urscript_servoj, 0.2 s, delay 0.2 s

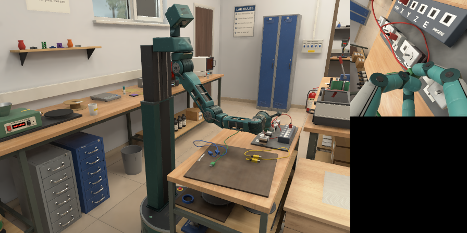R joints 14 38 58 96 -104 95, 567 111 97, 1 81 -58, 4 -58 -81, 12, tips 0 11 133, 14 8 151, -14 8 151. Torso joints 636. Base. Camera 861 -1283 593, -52 80 -30, 84 54 -2
servoj([0.2388, 0.6576, 1.0171, 1.6765, -1.8111, 1.6593])
rq_move(234)
set_thumb([0.000, 0.011, 0.133])
set_index([0.014, 0.008, 0.151])
set_middle([-0.014, 0.008, 0.151])
set_torso([0.636])
set_base([0.000, 0.000, 0.0000])

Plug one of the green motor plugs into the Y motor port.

servoj([0.2371, 0.6797, 0.9143, 1.6488, -1.8172, 1.5813])
rq_move(255)
set_thumb([0.000, 0.012, 0.133])
set_index([-0.002, -0.002, 0.142])
set_middle([0.002, -0.002, 0.141])
set_base([0.000, 0.000, 0.0004])
